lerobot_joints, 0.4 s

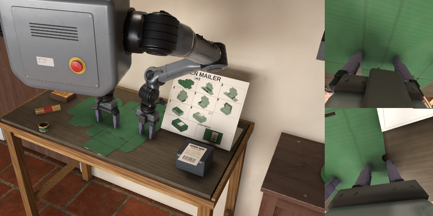R joints 61 28 -108 93 -55 -27 -10, 366 -116 30, 2 6 -100, -34 -94 -6, 45. L joints 61 20 -105 83 -61 -24 132, 403 87 31, 1 0 -100, -32 -95 0, 93. Torso joints 569. Base. Camera -844 -468 927, 83 19 -52, 24 -97 2
{"right_j1.pos": 60.8, "right_j2.pos": 28.0, "right_j3.pos": -107.7, "right_j4.pos": 93.4, "right_j5.pos": -54.9, "right_j6.pos": -26.8, "right_j7.pos": -10.2, "right_grip.pos": 48, "left_j1.pos": 61.3, "left_j2.pos": 20.1, "left_j3.pos": -104.8, "left_j4.pos": 82.7, "left_j5.pos": -61.1, "left_j6.pos": -23.9, "left_j7.pos": 131.5, "left_grip.pos": 99, "t1.pos": 569.3, "forward.pos": 0.0, "left.pos": 0.0, "turn_left.pos": 0.0}

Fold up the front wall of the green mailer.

{"right_j1.pos": 61.1, "right_j2.pos": 27.9, "right_j3.pos": -107.2, "right_j4.pos": 94.2, "right_j5.pos": -55.3, "right_j6.pos": -26.7, "right_j7.pos": -9.6, "right_grip.pos": 47, "left_j1.pos": 60.7, "left_j2.pos": 20.0, "left_j3.pos": -105.2, "left_j4.pos": 81.9, "left_j5.pos": -60.6, "left_j6.pos": -23.5, "left_j7.pos": 130.9, "left_grip.pos": 100, "t1.pos": 568.4, "forward.pos": 0.0, "left.pos": 0.2, "turn_left.pos": 0.0}
